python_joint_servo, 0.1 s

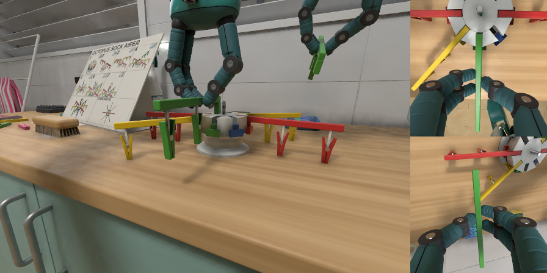R joints 112 75 -61 114 90 -91 2, 522 -189 1073, 40 4 -91, 39 89 21, 3, tips 0 -10 145, 12 10 147, -12 10 146. L joints 116 40 -69 95 100 -98 145, 458 4 993, 0 2 -100, -46 -89 -2, 3, tips 0 10 145, 12 -11 146, -12 -10 147. Torso joints 420. Base. Head 0 14. Camera 195 0 1002, 97 0 -25, 0 -100 0
right.servo_j([1.963, 1.308, -1.065, 1.984, 1.566, -1.585, 0.029])
right.gripper.move(0.003)
right.move_thumb(0.000, -0.010, 0.145)
right.move_index(0.012, 0.010, 0.147)
right.move_middle(-0.012, 0.010, 0.146)
left.servo_j([2.031, 0.697, -1.201, 1.664, 1.748, -1.712, 2.523])
left.gripper.move(0.003)
left.move_thumb(0.000, 0.010, 0.145)
left.move_index(0.012, -0.011, 0.146)
left.move_middle(-0.012, -0.010, 0.147)
torso.move(0.420)
base.move(0.000, 0.000, 0.000)
head.move(-0.001, 0.250)

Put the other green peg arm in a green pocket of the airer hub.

right.servo_j([1.962, 1.307, -1.066, 1.984, 1.565, -1.585, 0.029])
right.gripper.move(0.000)
right.move_thumb(0.000, 0.000, 0.140)
right.move_index(0.012, 0.001, 0.143)
right.move_middle(-0.012, 0.002, 0.143)
left.servo_j([2.017, 0.698, -1.228, 1.674, 1.734, -1.682, 2.523])
left.gripper.move(0.000)
left.move_thumb(0.000, 0.000, 0.141)
left.move_index(0.012, -0.003, 0.144)
left.move_middle(-0.012, 0.000, 0.143)
